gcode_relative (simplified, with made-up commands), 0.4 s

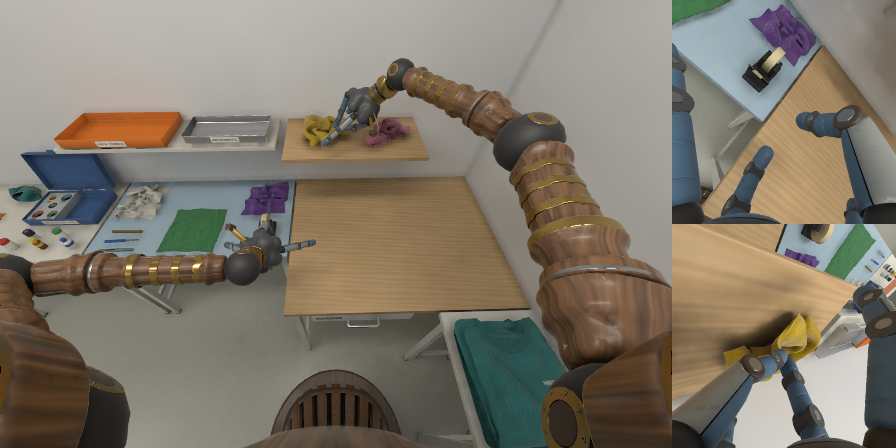R 973 -8 1219, 27 64 -72, 28 67 69, 0, tips 0 -7 181, 116 0 177, -1 5 182, -116 0 177. L 587 226 1009, 71 3 -71, 70 2 71, 49, tips 0 34 179, 144 0 160, 0 -34 179, -146 0 157. Base. Head 0 52. Camera 115 2 1729, 61 0 -79, 0 -100 0

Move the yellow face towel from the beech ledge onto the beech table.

T1 G91 G1 X-9.8 Y-4.2 Z32.8 A0.4 B-0.4 C-2.5 S0.0
T2 G91 G1 X0.0 Y0.0 Z0.0 A0.0 B0.0 C0.0 S49.4
